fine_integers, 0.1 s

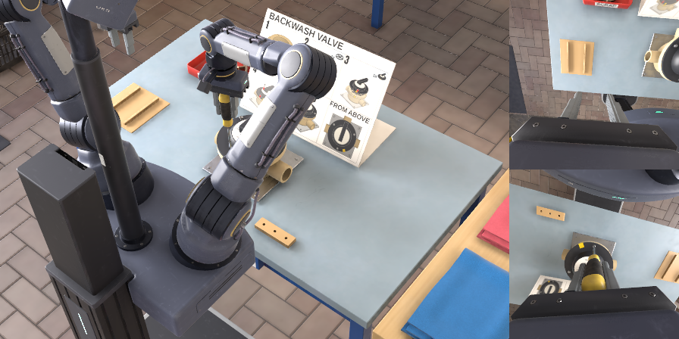R 338 28 259, 0 0 -100, -32 95 0, 29. L 326 376 307, 0 0 -100, 0 -100 0, 46. Base. Camera -645 -980 1540, 50 47 -73, 65 -76 -5
33836,2789,25947,5060,-30959,27,2890,32561,37637,30676,-31404,2,-50,4586,0,0,0

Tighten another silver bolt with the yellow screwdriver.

33746,2822,25873,5810,-30816,42,0,32537,37626,30692,-31396,2,-49,4586,-4,12,6
